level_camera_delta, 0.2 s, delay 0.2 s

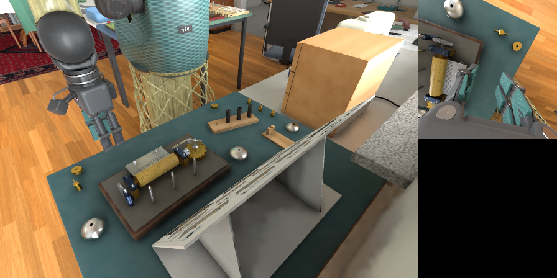R -252 353 421, 0 100 0, -70 0 71, 48. Base. Camera 470, 0 65 76, 100 1 0

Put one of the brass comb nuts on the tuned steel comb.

R434504492500465501500 B500500500
